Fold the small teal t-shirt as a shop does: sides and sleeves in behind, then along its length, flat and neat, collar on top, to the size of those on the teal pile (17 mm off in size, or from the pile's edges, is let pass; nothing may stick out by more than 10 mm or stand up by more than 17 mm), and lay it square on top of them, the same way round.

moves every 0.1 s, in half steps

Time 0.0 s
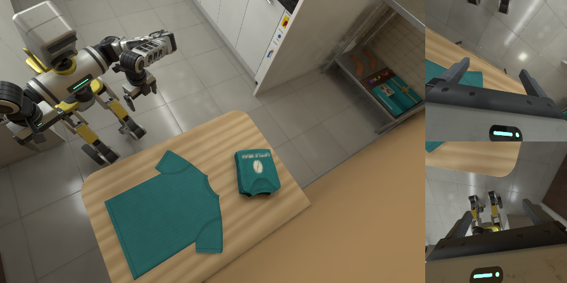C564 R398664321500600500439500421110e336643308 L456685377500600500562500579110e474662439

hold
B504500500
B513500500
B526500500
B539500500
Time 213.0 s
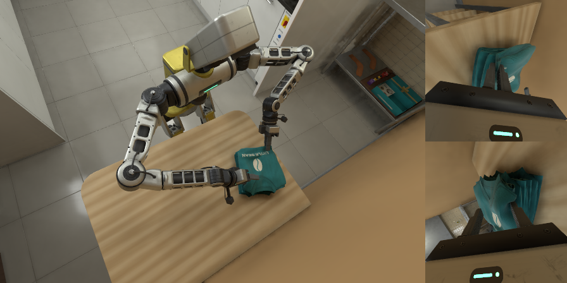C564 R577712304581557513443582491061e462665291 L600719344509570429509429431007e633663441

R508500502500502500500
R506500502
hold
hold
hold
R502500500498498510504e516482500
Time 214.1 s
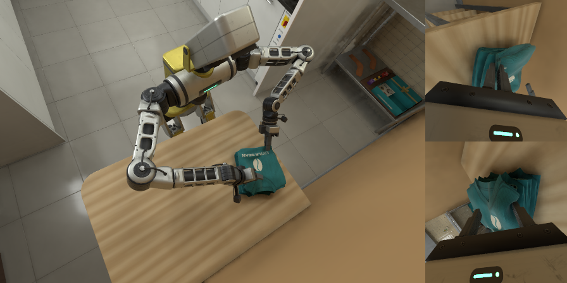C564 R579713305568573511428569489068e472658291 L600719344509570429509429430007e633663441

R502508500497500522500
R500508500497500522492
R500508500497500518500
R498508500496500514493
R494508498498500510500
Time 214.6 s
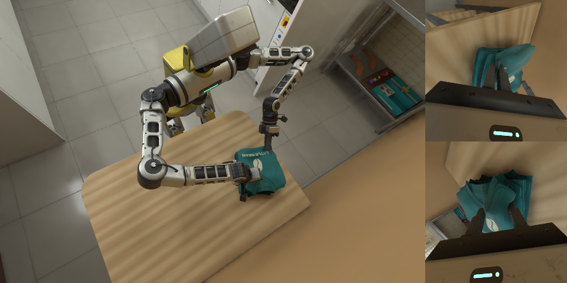C564 R579715305553584509417554487051e480654292 L600719344509570429509429430007e633663441

R494506498498500506493
R494504498
R494504500500500500490
R494504500500500498490
R494504498502500498496
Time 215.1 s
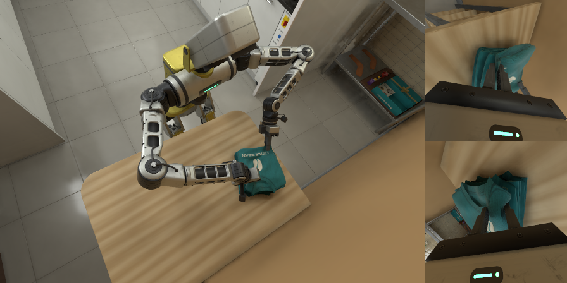C564 R578716304551585508416552486034e479654292 L600719344509570429509429430007e633663441

R494502498502500496500
R494502498500500494495
R494504500500500496500
R496504500502500496500
hold
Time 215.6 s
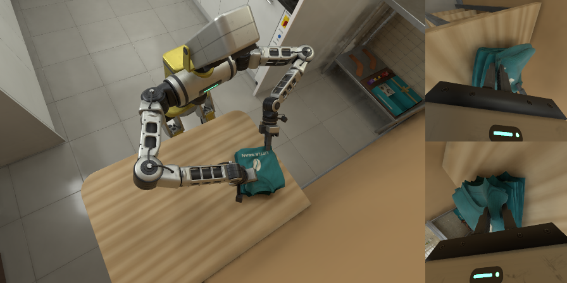C564 R576717304555583509418556487025e476656292 L600719344509570429509429430007e633663441

hold
hold
hold
R496498498496502512505
R494498498495502524510
R496500500495500524500
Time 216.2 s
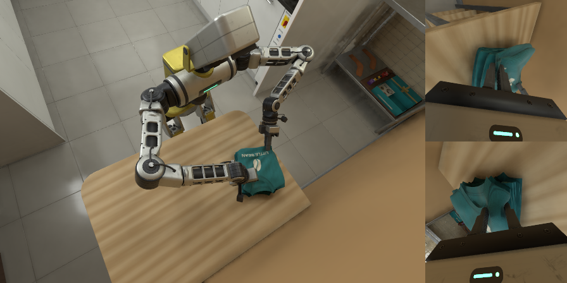C564 R575717304548588507413548487035e479653292 L600719344509570429509429430007e633663441

R494500498497500522506
R492500498499500518500
R494500500496500516505
R494500500496500514500
R494500498498500512506
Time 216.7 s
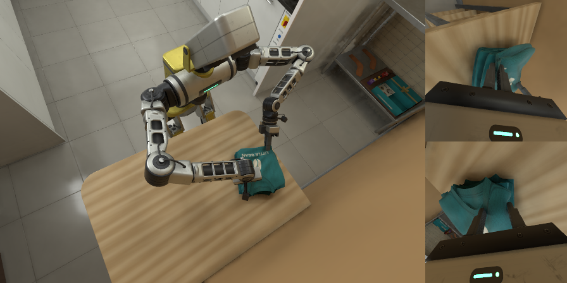C564 R574717304532595504407532485046e486650294 L600719344509570429509429430007e633663441

R494500498498500510500
R494500498498500508506
R494500498498500508500
R494500498498500508505
R494500500500500506500
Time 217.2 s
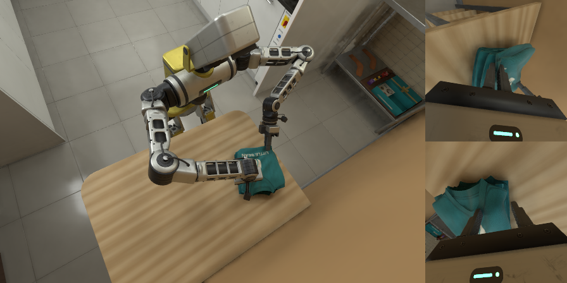C564 R572717303524597503404524485063e488649295 L600719344509570429509429430007e633663441

R494500500500500504500
hold
R500500500500500502500
hold
hold
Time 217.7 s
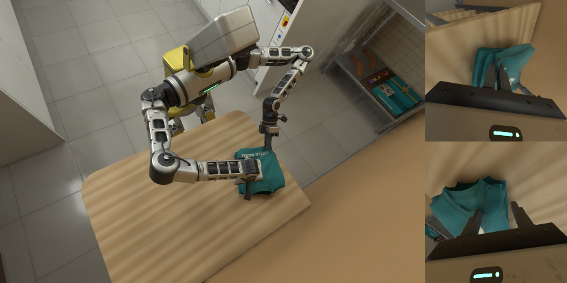C564 R571717303521598503404522485063e489649295 L600719344509570429509429430007e633663441

hold
L502500498502500500506
L502496496502500500513
L502494494
L502492492500500500506
L500492494
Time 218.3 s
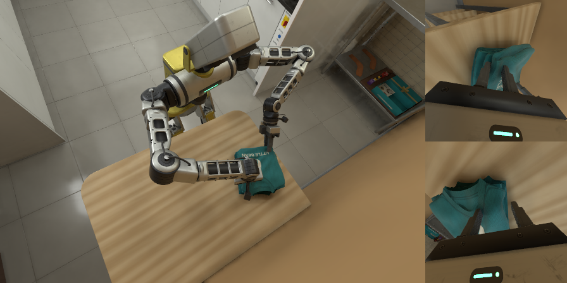C564 R571717303521598503404522485063e489649295 L600718343509571430510430430026e633662440

L500492496
L500494502
L498496508
L496496516
L497494520
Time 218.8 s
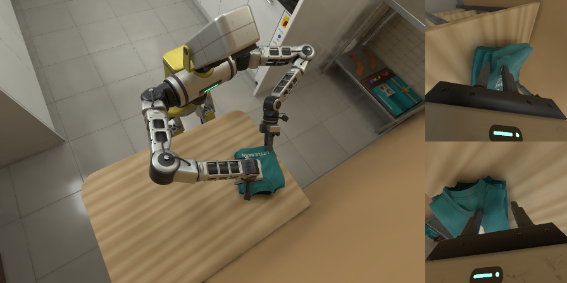C564 R571717303522598503404522485063e489649295 L600717344509571430510429430026e633662442

L497492522
L497492522
L498496514
hold
hold
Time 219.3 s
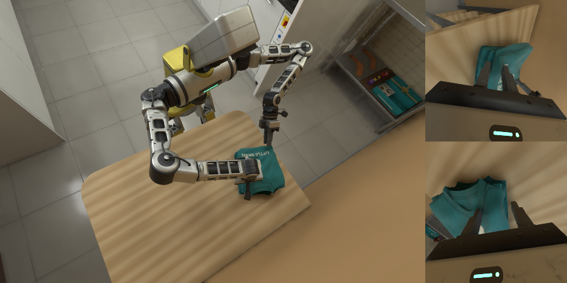C564 R571717303522598503404522485063e489649295 L599715348509571430509429430026e632662446

L502492504502494506503e500488504
L506484510504488514505
L508482512507486518500
L508482510509486518503
L510480508509486520500
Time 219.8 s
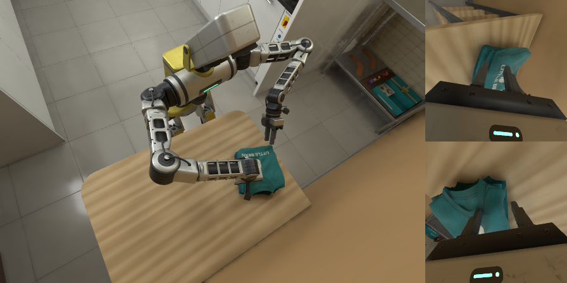C564 R571717303521598503404522485063e489648295 L601712351507575434525435428034e631659449

L512482508509484520500
R500500500 L514484506509484520500
L514484502509484522505
L516486500511484522500
L520488497511484522500
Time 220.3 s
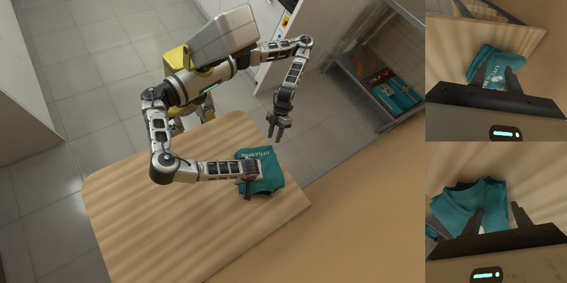C564 R571717303522598503404522485063e489648295 L604707352502581441545447429039e631657450

L522488491511482524500
L524490487511482524504
L524494483511482524500e501486478
L525496479511482524503
L527498477511480524500
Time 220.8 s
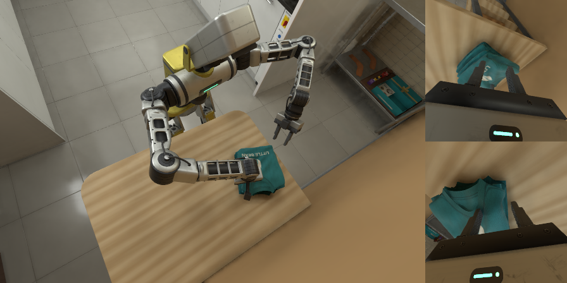C564 R571717303521598503404522485063e489648295 L611705348492586450567467434046e631654445

L527500475511480524500
L529502473511480524500
L529504469511480526505
L527504467511480526500
L523504467511482526500
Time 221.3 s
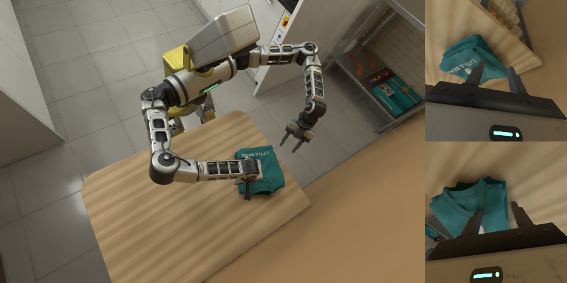C564 R571717303522598503404522485063e489648295 L619705340479588457585495447051e632655435

L521504467511480526500
L521504465511480526504
L517504467511480524500
L513504468511480524503
L511506470513480526500
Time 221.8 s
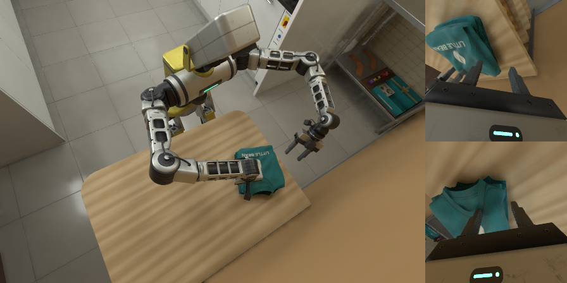C564 R571717303522598503404522485063e489648295 L624706331465585461591522465058e632657423

L509506472513480526500
L505504472511480524500
L503504472511480524500
L501504474511482524500
L497504476509482524503
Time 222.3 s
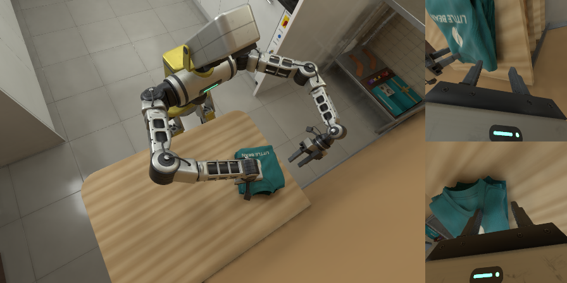C564 R571717303522598503404522485063e489648295 L626708323452580463588546486058e629660411

L495506478509482524500
L495506478511482524500
L495506480511482524500
L493506482511482522500
L492506484511482522500
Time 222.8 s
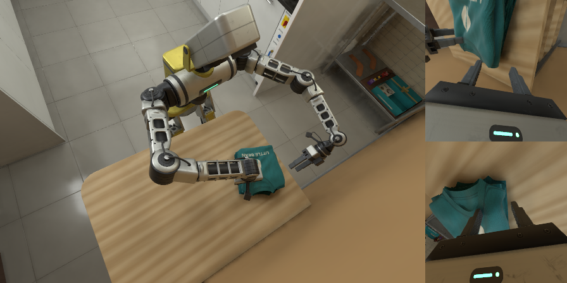C564 R571717303522598503404522485063e489648295 L624709317441571462575565506061e627665404

L492506484509484522500
L492508486509484520500
L492508488509484520500
L490506488509486520500e494500490
L490506488509486518500e496486488
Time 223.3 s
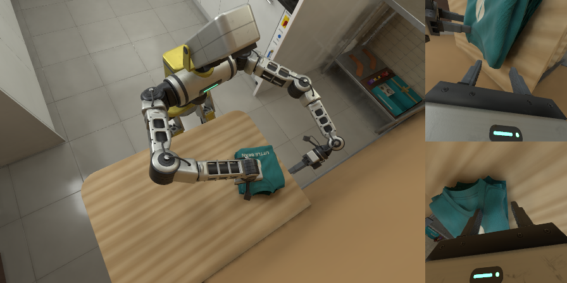C564 R571717303522598503404522485063e489648295 L622711314435563458560577522061e625668400

Re498498500 L492506488506486516500e494482488
Re500502500 L494506492506488516500e494484488
L498502494504492510500e494488494
hold
hold
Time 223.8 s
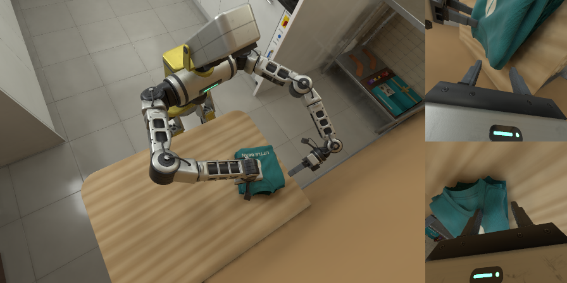C564 R571717303522598503404522485063e489648295 L620712312432557455548582532061e624664398

hold
L494500498
L490500498
L490498496
L490498496
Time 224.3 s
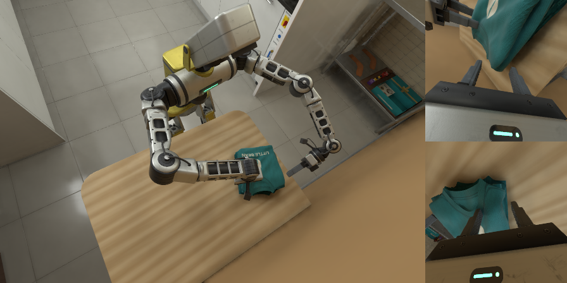C564 R571717303522598503404522485063e489648295 L618712311432557455548582532061e624664398

L490498494
L492498494e496490498
L490498494e496488500
L490498496e498490498
L490500498
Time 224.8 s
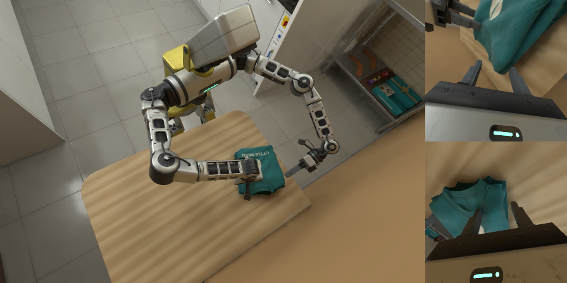C564 R571717303522598503404522485063e489648295 L615712310432558455548582532061e623662397

L488500498
L488500498
L490498498
L490500498
L490500496
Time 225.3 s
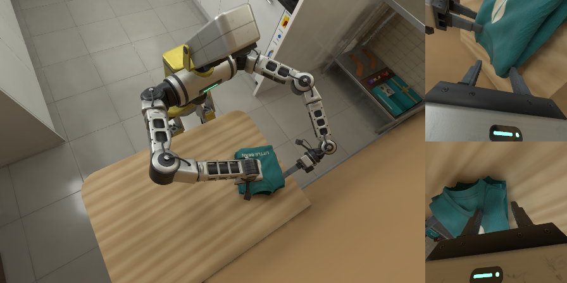C564 R571717303522598503404522485063e489648295 L612712309432557455548582532061e624660398

L488500498e498488498
L488500498
L490502498
L490502498
L490500498
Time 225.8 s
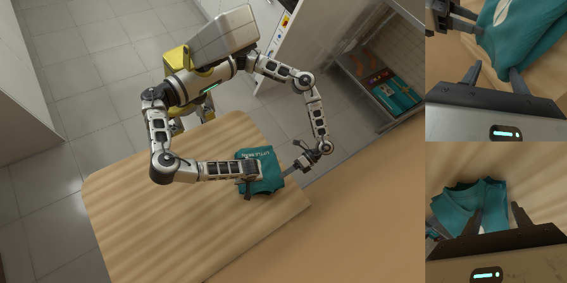C564 R571717303521598503404522485063e489648295 L609712309431557455548582532061e623659398

L490500498
L490502498
L490502498
hold
L498502500
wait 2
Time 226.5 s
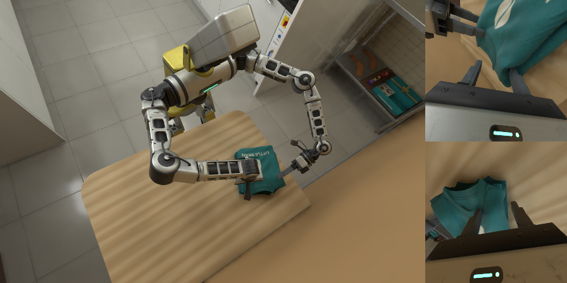C564 R571717303522598503404522485063e489648295 L607712308432557455548582532061e623658398

hold
hold
hold
L498502500
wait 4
L496504498498500500500
L494508498
L492508498
L490508498
